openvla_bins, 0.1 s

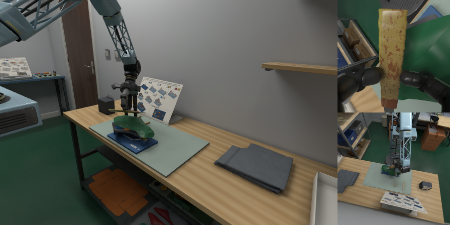R -236 -10 955, -7 95 -31, 1 31 95, 25, tips 0 -30 160, 30 127 155, 0 19 158, -30 120 161. Base. Camera 514, 4 -93 -36

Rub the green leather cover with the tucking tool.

128 129 126 128 128 128 17 128 128 128 128 128 128 128 128 128 128 128 128 128 128 128
